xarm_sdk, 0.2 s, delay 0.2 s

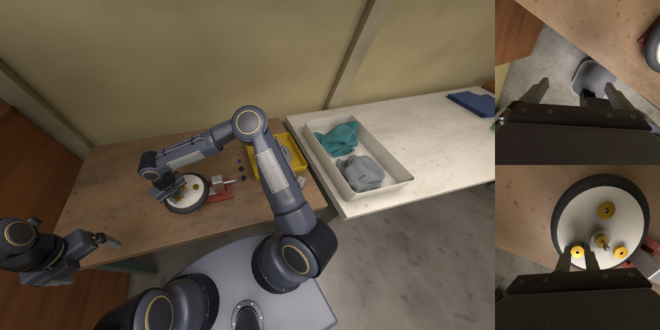R 417 125 888, 0 1 -100, 43 -90 -1, 25. L 252 338 991, 0 0 -100, 36 -93 0, 110. Base. Camera 40 -26 1508, 55 -23 -80, -38 -92 0
right.set_servo_cartesian([416.9, 124.6, 888.1, -179.7, -0.2, 25.5])
right.set_gripper_position(190)
left.set_servo_cartesian([251.8, 338.4, 991.1, 179.9, -0.2, 20.8])
left.set_gripper_position(850)
base.move(0.0, 0.0, 0.0)

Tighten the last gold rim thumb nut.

right.set_servo_cartesian([417.4, 124.3, 887.2, -180.1, -0.1, -27.7])
right.set_gripper_position(0)
left.set_servo_cartesian([252.0, 338.2, 991.3, 179.9, -0.2, 20.8])
